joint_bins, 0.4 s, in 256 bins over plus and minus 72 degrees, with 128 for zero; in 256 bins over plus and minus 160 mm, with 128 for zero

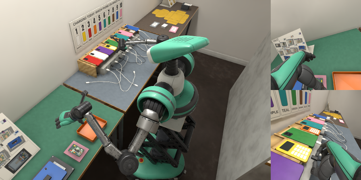R joints 93 53 -93 81 43 -84 132, 646 -419 111, 42 -2 -91, 1 -100 2, 7, tips 17 30 107, 18 60 108, 6 46 62, -10 43 55, -22 42 51. L joints 6 54 33 124 53 -96 36, 436 428 203, 7 -16 -98, -91 -42 0, 96, tips 15 12 123, 21 -106 124, 4 -106 125, -13 -107 122, -28 -104 102. Torso joints 228. Base. Camera -66 763 1014, 27 -64 -72, -89 -45 6

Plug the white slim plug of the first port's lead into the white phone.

127 130 129 130 129 128 128 28 128 128 128 128 129 128 128 127 134 128 127 132 128 126 132 128 128 128 128 128 128 128 255 128 128 128 128 128 128 128 128 128 128 128 128 128 128 128 128 128 128 128
